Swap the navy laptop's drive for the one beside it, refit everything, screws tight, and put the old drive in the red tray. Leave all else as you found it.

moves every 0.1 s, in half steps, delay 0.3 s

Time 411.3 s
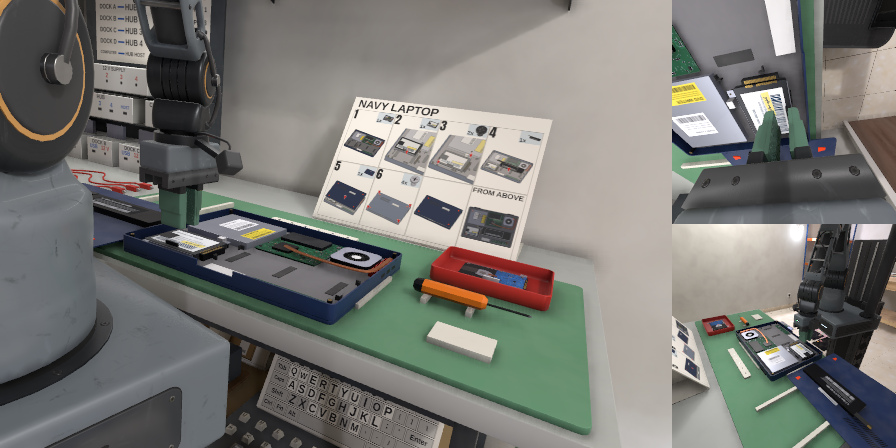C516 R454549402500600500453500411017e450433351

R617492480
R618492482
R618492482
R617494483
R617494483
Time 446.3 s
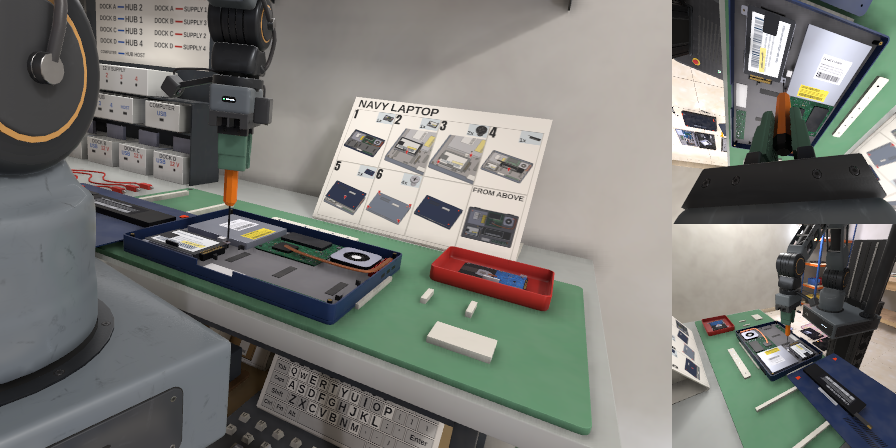C516 R467530414500600500481500598018e455431346

R497500504500378500500
R497500502500376500500
R497500502500376500500
R496498500502378499500
R496498500502378499500
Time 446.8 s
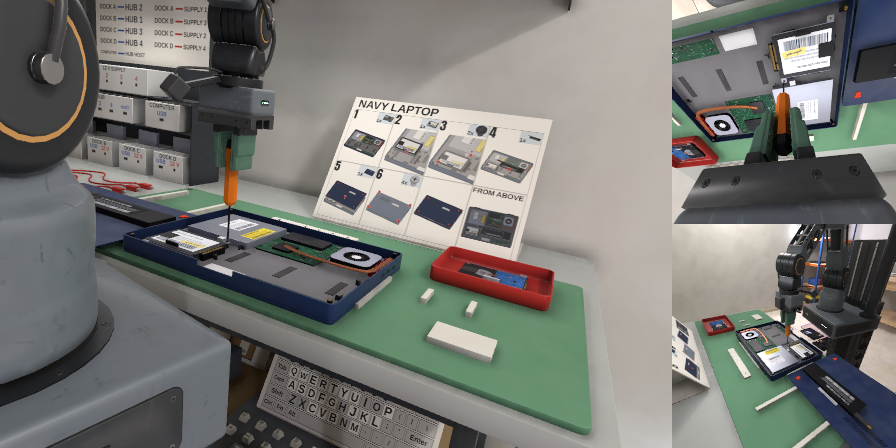C516 R467530415500600500403500526018e455431347

R496500497499376498500
R496500497499376498500
R498500497500378500500
R498500497500378500500
R500500496500376500500
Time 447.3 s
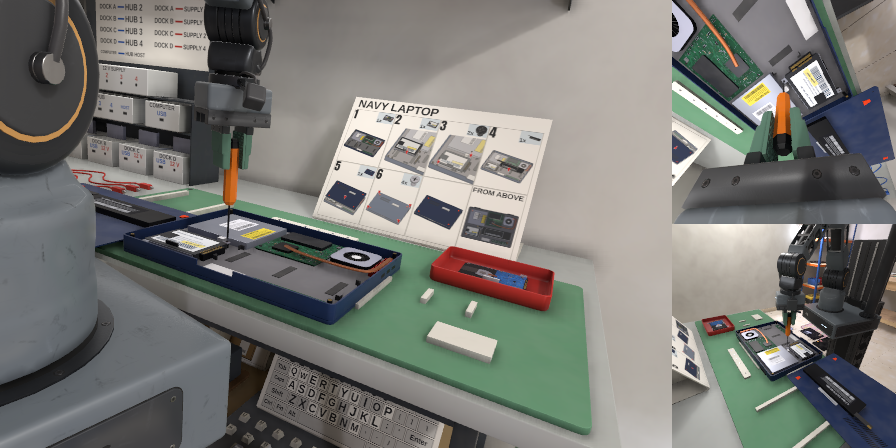C516 R465530414500600500435500424018e454431346

R500500496500376500500
R500500496500378500500
R503500496502378499500
R503500498502376499500
R503500498500384500500
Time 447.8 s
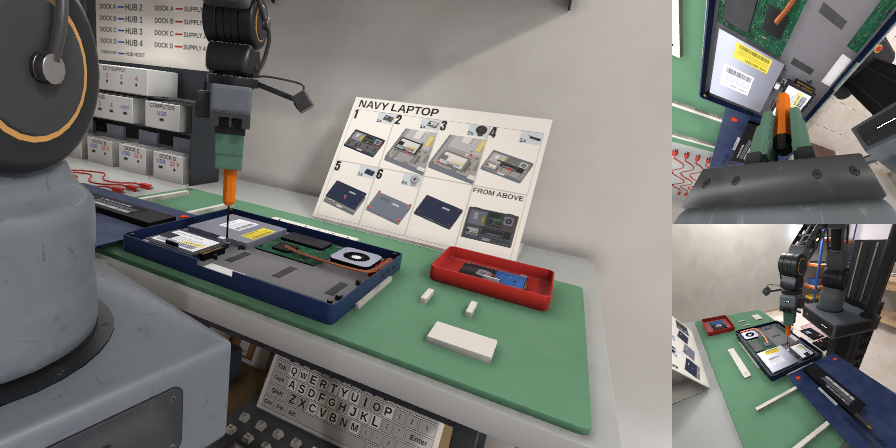C516 R465530413500600500540500408018e454430346

R502504499500426500500
R500508500500480500500
R498506501500546500500
R498504501500596500500
R497504504500618500500
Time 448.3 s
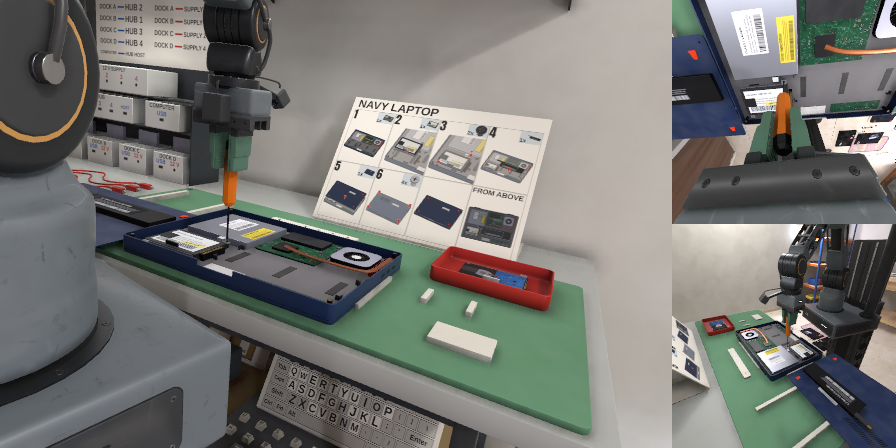C516 R466531413500600500592500461018e454430346

R499506503500622500500
R500506504500624500500
R500506504501624502500
R502506503500624500500
R502506503500624500500
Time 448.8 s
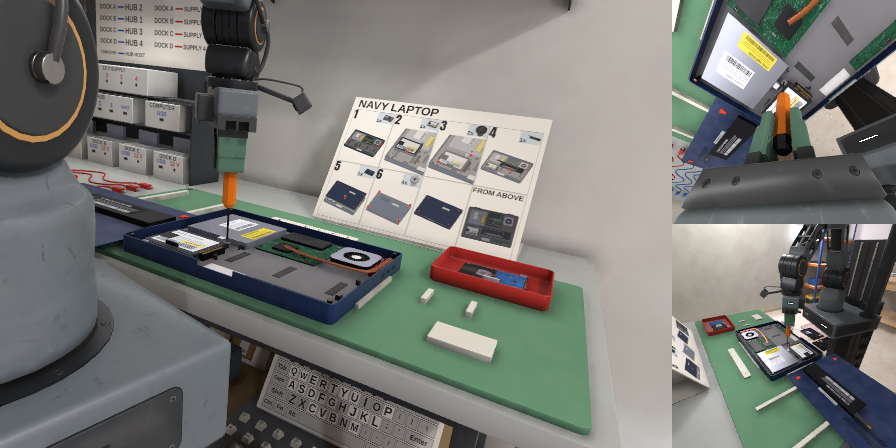C516 R465531414500600500517500402018e454431346

R502506503500624500500
R504506503501624502500
R505506502501624502500
R505506502500624500500
R505506502500624500500
